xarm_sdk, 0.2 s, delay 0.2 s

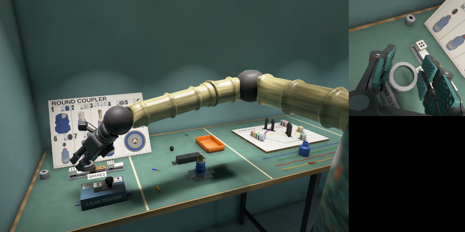R 864 144 122, 65 31 -70, 43 -90 1, 46. Camera 127 358 496, 72 -62 -31, -65 -76 -2
arm.set_servo_cartesian([864.4, 143.6, 122.0, 179.5, -45.8, 25.9])
arm.set_gripper_position(350)

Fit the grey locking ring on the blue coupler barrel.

arm.set_servo_cartesian([815.7, 54.8, 146.8, 179.6, -45.2, 23.5])
arm.set_gripper_position(276)
